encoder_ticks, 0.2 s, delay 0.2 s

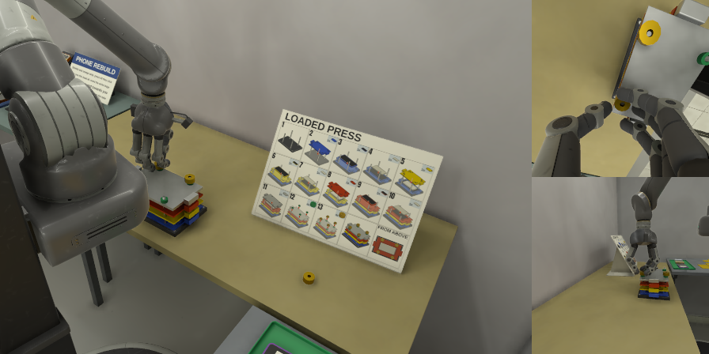R joints -90 52 -59 132 62 54 111, 368 247 118, -1 5 -100, -88 -48 -1, 33, tips 0 -26 175, 30 3 170, 0 30 179, -30 11 174. Torso joints 856. Base. Camera -145 -646 794, 60 55 -58, 71 -70 7
1027,2634,1374,3546,2757,2659,3309,33,0,-26,175,30,3,170,0,30,179,-30,11,174,856,0,0,2048

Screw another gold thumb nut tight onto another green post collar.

1026,2635,1378,3548,2759,2661,3309,38,0,-32,176,30,32,179,0,29,178,-30,29,178,856,0,0,2048
